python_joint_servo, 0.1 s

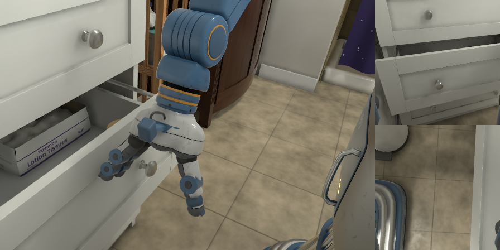R joints 3 86 34 90 99 -29 -101, 422 170 189, -1 44 -90, 100 1 -1, 115, tips 0 -72 116, 15 70 117, -15 70 117. L joints 100 59 16 91 65 78 -74, 248 543 296, 96 -27 -7, -27 -96 3, 115, tips 0 72 116, 15 -71 117, -15 -71 117. Torso joints 17. Camera 241 485 536, 34 -76 -55, -88 -46 10
right.servo_j([0.061, 1.510, 0.600, 1.577, 1.720, -0.498, -1.762])
right.gripper.move(0.115)
right.move_thumb(0.000, -0.072, 0.116)
right.move_index(0.015, 0.070, 0.117)
right.move_middle(-0.015, 0.070, 0.117)
left.servo_j([1.752, 1.032, 0.287, 1.596, 1.131, 1.369, -1.294])
left.gripper.move(0.115)
left.move_thumb(0.000, 0.072, 0.116)
left.move_index(0.015, -0.071, 0.117)
left.move_middle(-0.015, -0.071, 0.117)
torso.move(0.017)

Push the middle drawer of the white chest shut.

right.servo_j([0.059, 1.513, 0.600, 1.567, 1.720, -0.500, -1.768])
